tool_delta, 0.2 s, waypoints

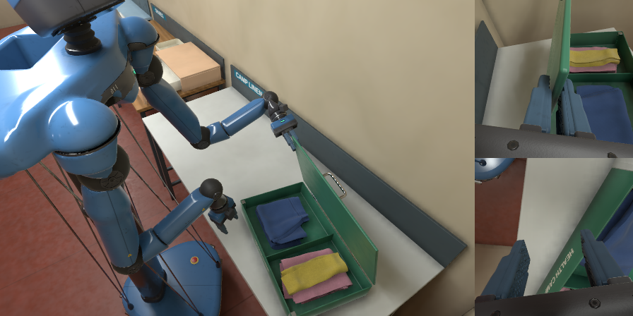R -71 973 636, 20 98 7, 55 -17 82, 60. L 194 790 854, 41 41 -81, -91 28 -32, 13. Base. Camera 1111, -3 70 71, 100 4 0

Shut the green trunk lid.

R500500500 L499527500505500511499 B500500500
